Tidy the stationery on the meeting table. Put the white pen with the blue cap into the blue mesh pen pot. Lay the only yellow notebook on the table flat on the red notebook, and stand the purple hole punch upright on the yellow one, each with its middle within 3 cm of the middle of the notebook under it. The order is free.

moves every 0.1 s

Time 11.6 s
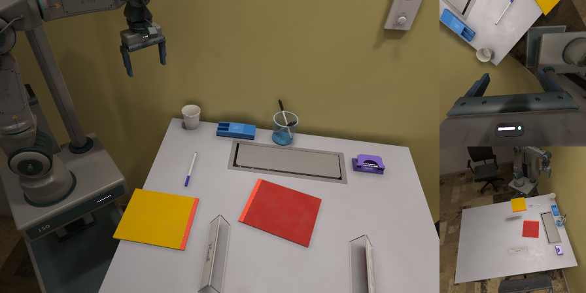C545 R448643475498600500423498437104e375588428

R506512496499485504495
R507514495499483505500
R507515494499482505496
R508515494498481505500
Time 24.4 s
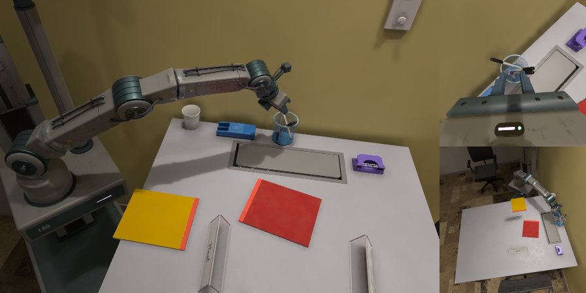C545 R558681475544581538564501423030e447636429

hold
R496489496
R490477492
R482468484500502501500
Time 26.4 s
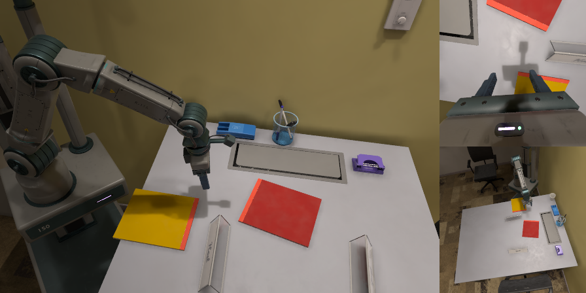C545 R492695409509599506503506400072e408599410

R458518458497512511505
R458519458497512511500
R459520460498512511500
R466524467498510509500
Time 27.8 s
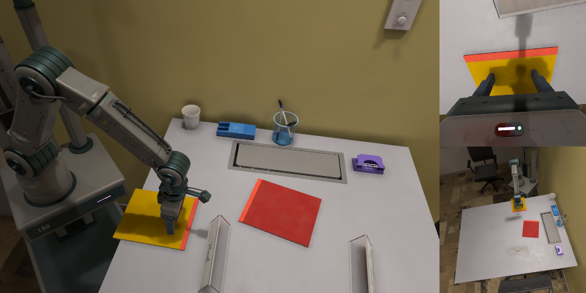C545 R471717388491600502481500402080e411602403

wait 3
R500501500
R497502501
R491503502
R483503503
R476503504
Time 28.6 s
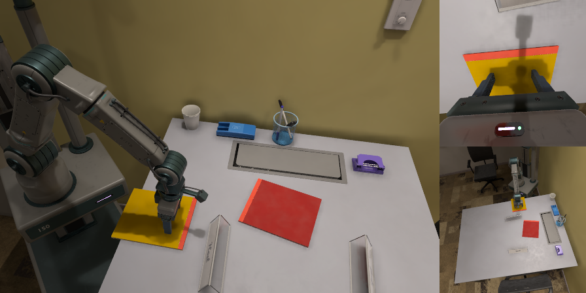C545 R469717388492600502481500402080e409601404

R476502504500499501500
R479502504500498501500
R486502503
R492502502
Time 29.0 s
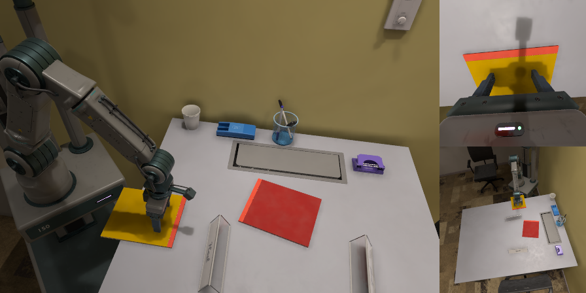C545 R461717390492600502483500401080e405598405

hold
hold
R499490500
R498478499501500500496
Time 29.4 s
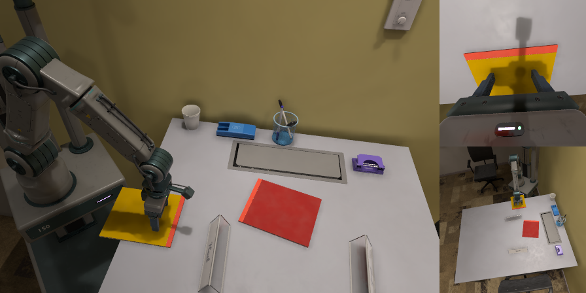C545 R460715390492600502483500401079e404597406

R496472492505501498500
R492477484510502497495
R488484475514502496500
R486490471517502495494
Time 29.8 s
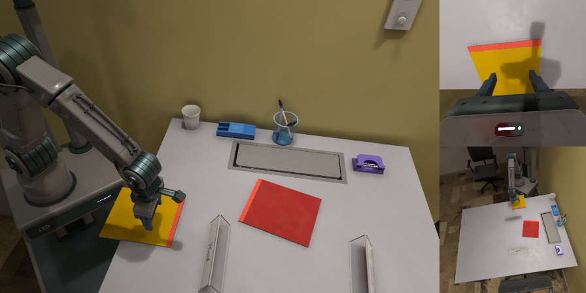C545 R457706383496599516481515403065e396595403

R485493469519503494500
R484494468520504493494
R484493469520503493500
R484493468519503494495
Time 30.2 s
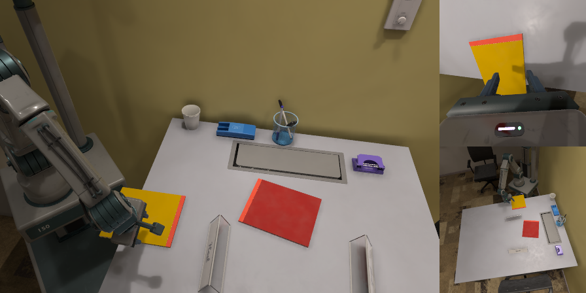C545 R451703371507590542480543412054e393597392

R484493470519503494500
R483494473519504494496
R483495478519505493500
R482497483518506493500
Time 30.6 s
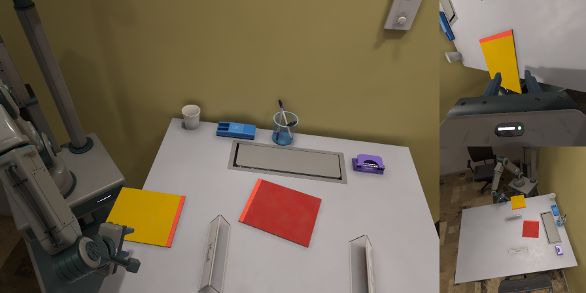C545 R444701360517575564480566427050e391602378

R481499489518507492500
R480501495517508492500
R480503501517509492500
R479504506516510492500
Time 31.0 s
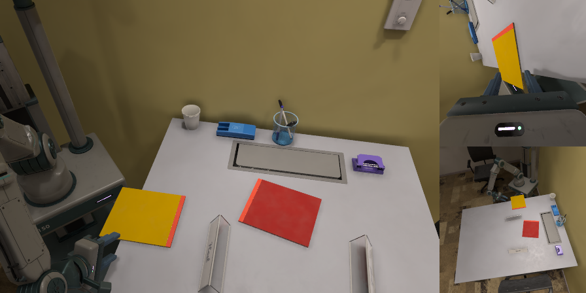C545 R436701359533556576481583447050e385607368

R479506507516511492500
R478505508516510493500
R478505507516510493500
R478505507516510492500
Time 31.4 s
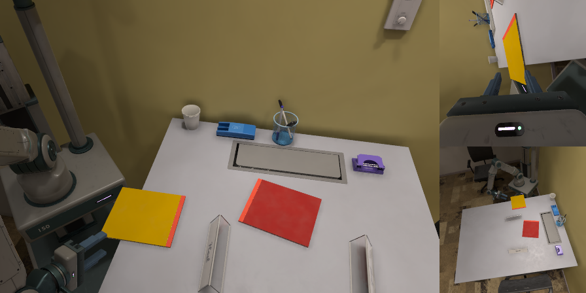C545 R428704361549534580484594470050e378611361

R479508508516510492500
R480513510516509492500e486523474
R484521514515506492500e490531470
R489529517513503492500e493539467
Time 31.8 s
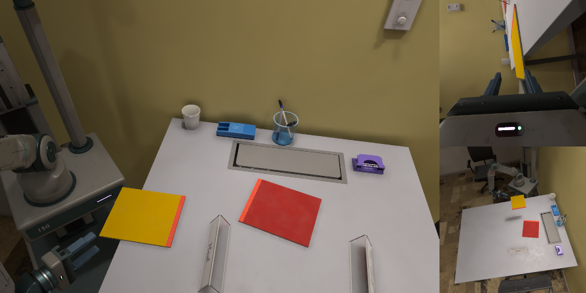C545 R420710366560510579493599492050e372620351

R493529516509501493500e496537472
R496522512506500495500
R498512507
R499505503501500499500
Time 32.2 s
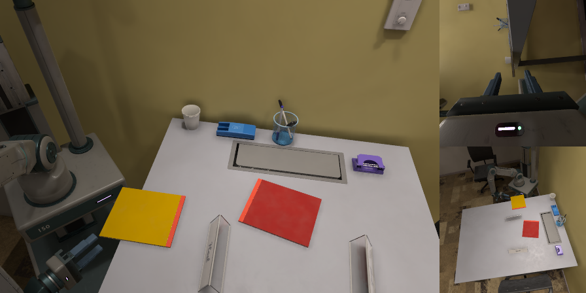C545 R419718370561501579499600500050e371632342

R500501501500500500500
R500500500
hold
R503500504
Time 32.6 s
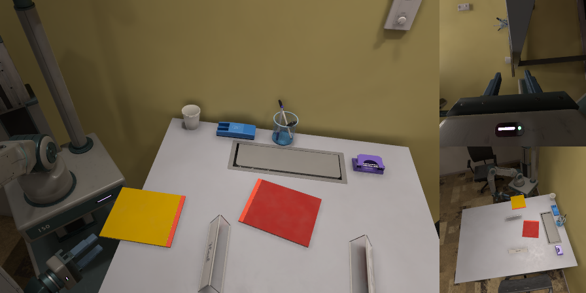C545 R419718370561500579499600500050e371632342

R509500512
R516500520
R519500523
R517500522
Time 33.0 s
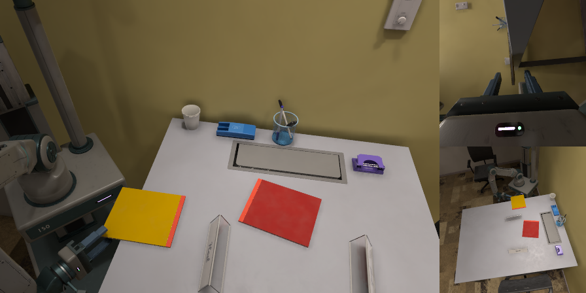C545 R425718378561500579499600500050e374632342

R514499519
R510499513
hold
R501501501
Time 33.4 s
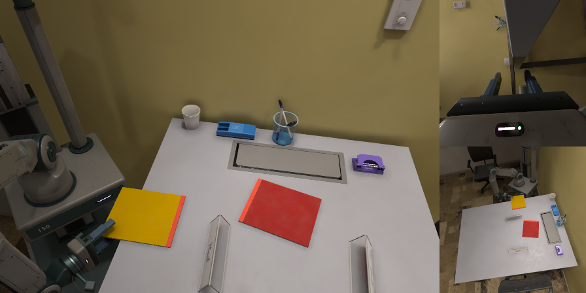C545 R428718382561500579499600500050e376631343

hold
R500500500500500500460
R500500500500500500460
R500500500500500500461
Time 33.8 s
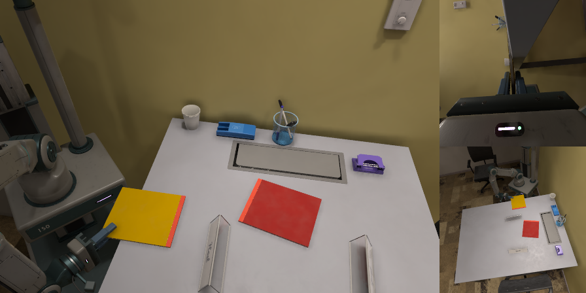C545 R428718382561500579499600500005e376631343

R500500500
hold
hold
R500497499
R500491498
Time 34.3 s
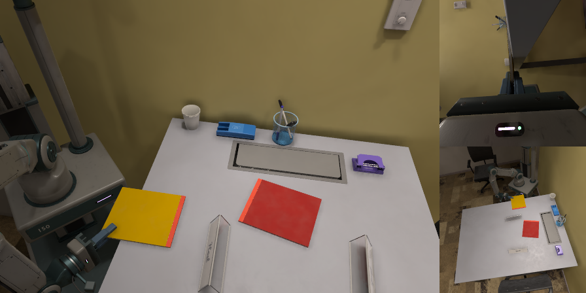C545 R428717382561501579499600500005e376631343

R499486498
R499484497
R500486497
hold
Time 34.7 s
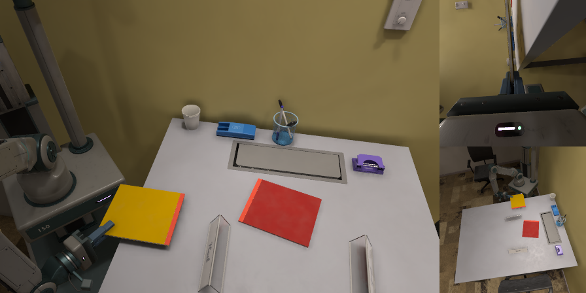C545 R428712381561501579499600499005e375626347

hold
R499500500501500499500
hold
R501498500
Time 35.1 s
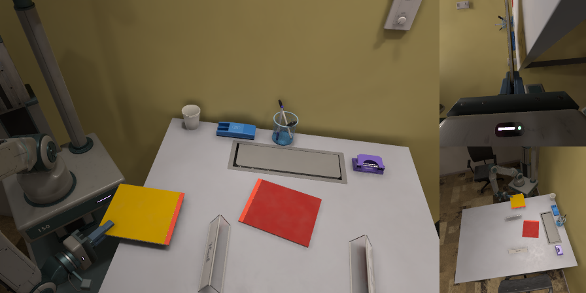C545 R428711381561500579499600500005e375626347

R506489498499500500500
R513479496
R521468494498500501500
R528463492497500501500
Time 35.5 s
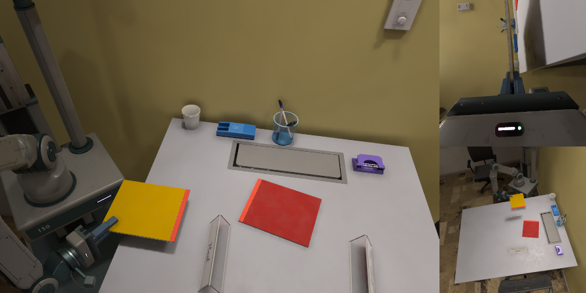C545 R434702379561503579498600498005e376620352

R538462493496501501500
R545467495495503501500
R551471497494503501500
R552473498494503501500
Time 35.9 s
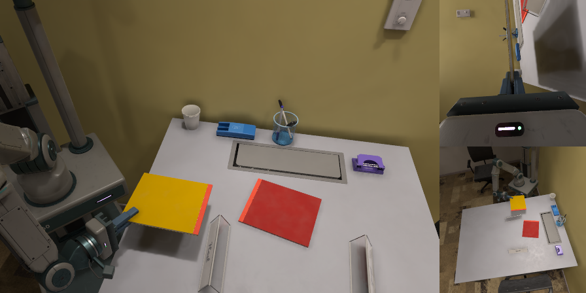C545 R452689377563511577495599489005e381609364

R554476499494503500500
R554478502494504500500
R555481506493504500500
R555483510494504500500
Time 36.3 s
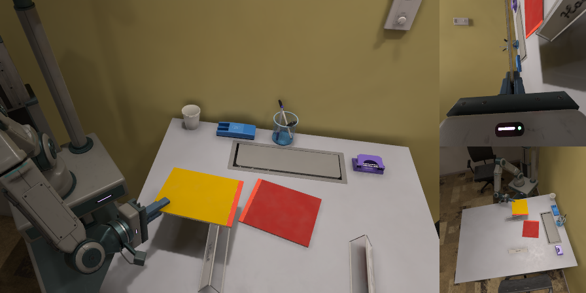C545 R474681379566519573494598481005e387606371

R556487514494503500500
R555490518494503500500
R554493522495503500500
R553496525495503500500
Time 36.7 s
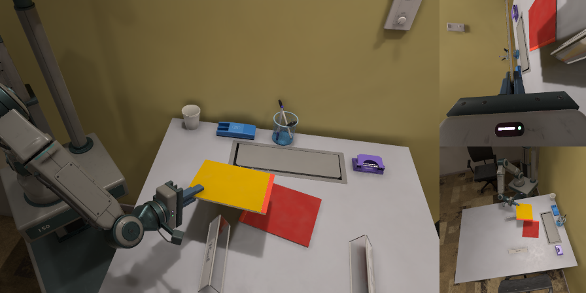C545 R496677387568524569492596474005e395605376

R552497526495503500500
R552498527495503500500
R552498527495503500500e528507512
R552499527495503499500
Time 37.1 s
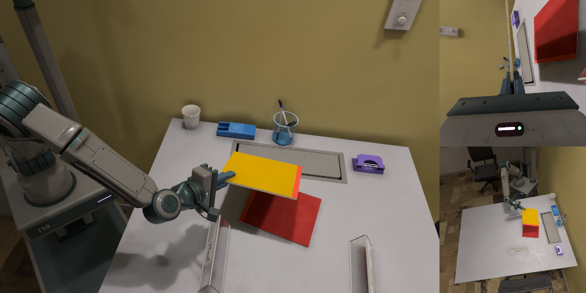C545 R517676398570530564490594467005e405608380

R552498527495503499500
R552499526495503500500
R553501526495503500500
R552503527495503500500
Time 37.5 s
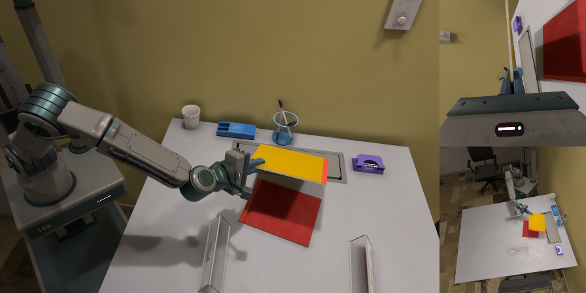C545 R537676409573534560489592461005e417613385

R552505527496503500500
R552507527496503500500
R552511526496502499500
R551513526496502499500
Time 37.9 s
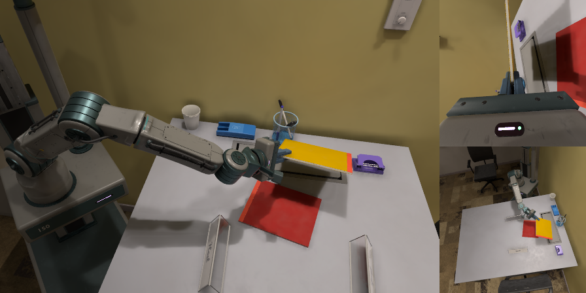C545 R558678420574538556487589457005e431622391

R551514525497502500500
R550514526497502500500
R545516524497502500500
R539517522
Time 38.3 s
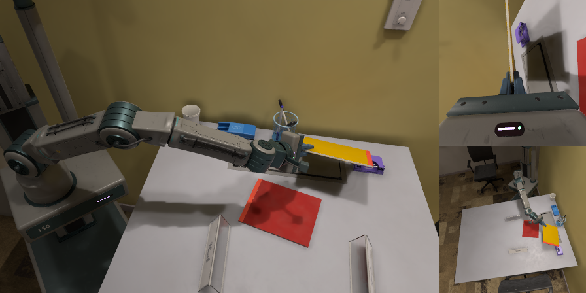C545 R576684431575541553485587454005e446638403

R532518520499501499500
R528519519
R521517516
R516514513
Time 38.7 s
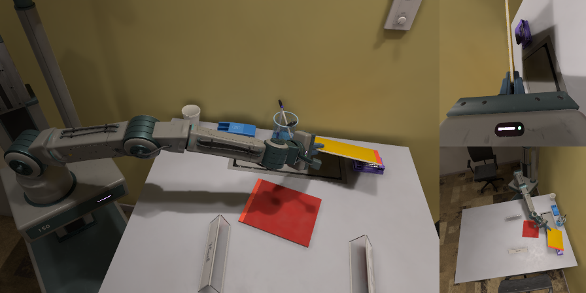C545 R587691438575541552485587453005e455655411

R509507506
hold
R500499499
hold
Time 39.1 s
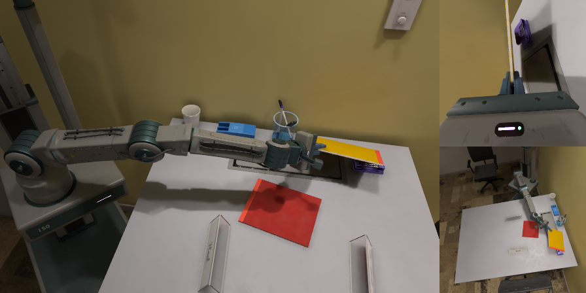C545 R588692439575541552485587453005e456661413

hold
R500504502
R500508504
R501511505
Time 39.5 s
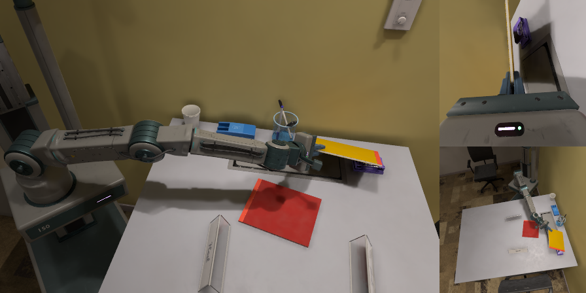C545 R588694441575541552485587453005e456661413

R501509503
R499505496
R496501487
R493499478
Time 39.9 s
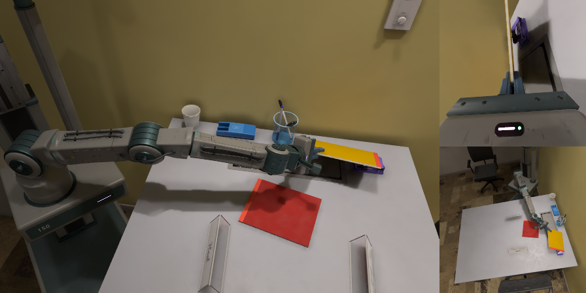C545 R588696438575539553487588453005e456662412

R492500473
R492500473499501501500
R492501473
R492501473
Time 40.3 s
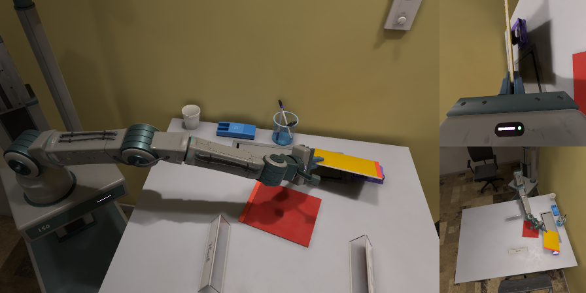C545 R585696428575540552487587453005e454657405

R491501473
R492501472
R492500473
R491500474
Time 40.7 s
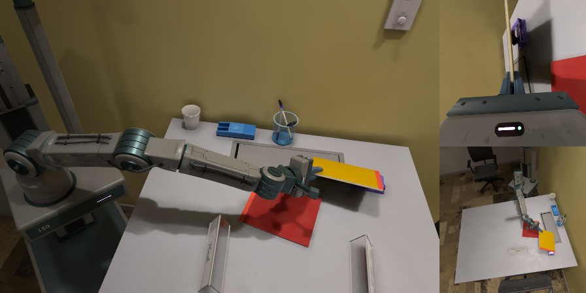C545 R582696417575539553487587453005e452655399

R489500474e494490490
R486500476e492486490
R483500478e490482487
R480500480
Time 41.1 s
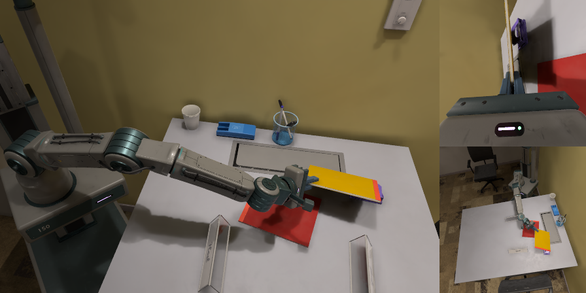C545 R576696407576539552487587453005e449650393

R479500481
R479500482
R478500482
R478500482
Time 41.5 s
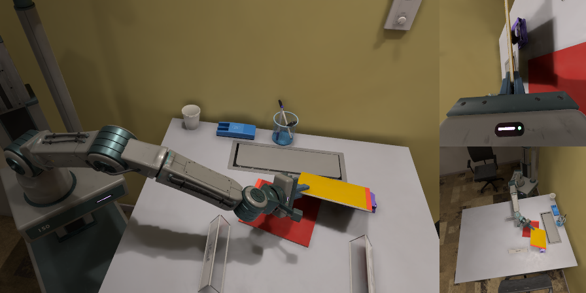C545 R567696400576540552487587453005e443643387

R478500483
R479500482
R479500483
R480500484
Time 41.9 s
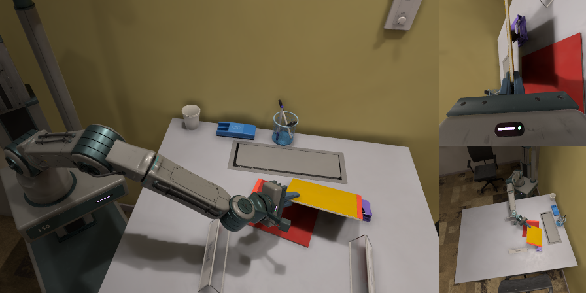C545 R559696393576540552487587453005e437637381

R483500487
R490500491
R496500497
R499500500500500501500
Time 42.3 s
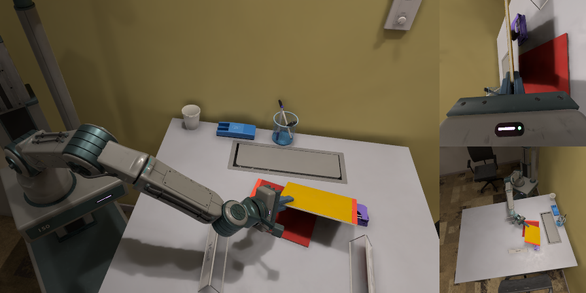C545 R555696390575540552486587453005e434635378

hold
hold
hold
R500486500499500502500
R500472501498500503500
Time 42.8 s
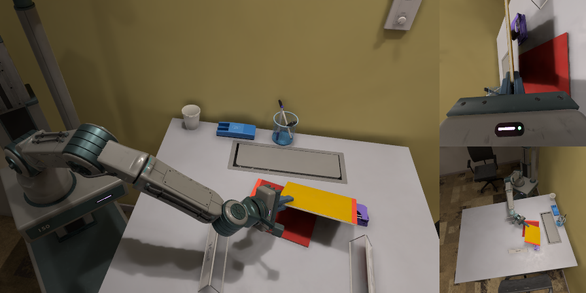C545 R555695390575541552485587453005e434634379

R501456503498500503500
R501453504498500502500
R501456502
R500465502499500501500
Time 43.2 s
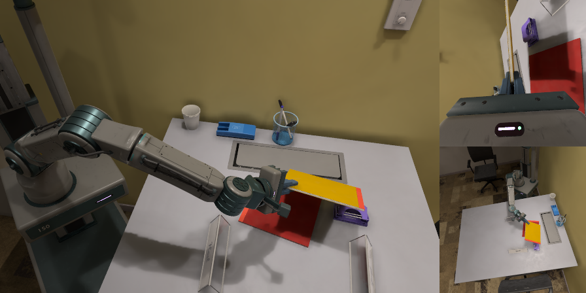C545 R556677391573546551482585450005e432626386

R500480500
hold
hold
R500500500
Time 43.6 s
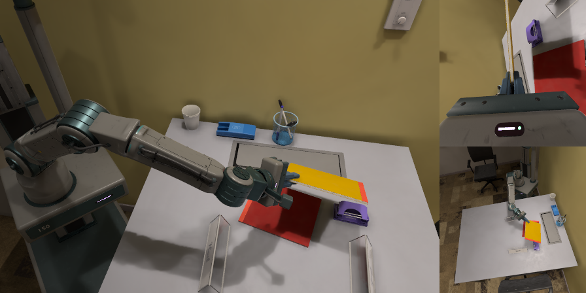C545 R556672391573547551481584450005e431625387

hold
R500500501500502499500
R500500503500506499500
R499500506500511500500
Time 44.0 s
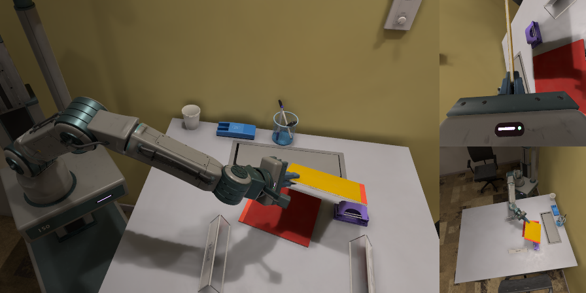C545 R556673392575546547478584451005e430624388

R499500509500514501500
R499501510501516501500
R498501510501518501500
R498501510500519501500
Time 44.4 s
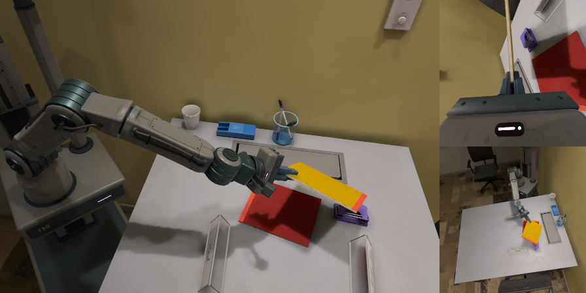C545 R555673396583548528466584458005e426616394

R498501511500519501500e492485521
R498502510501519501500
R497502510501519501500
R496504510500519501500e495498492
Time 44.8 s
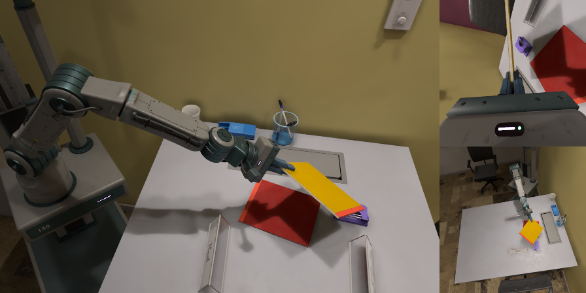C545 R554675400587549505454584470005e423611401

R497504510500518500500e498504483
R498502508500518498500e502506488
R498502509500518497500e506505502
R497504511500518497500e510504511
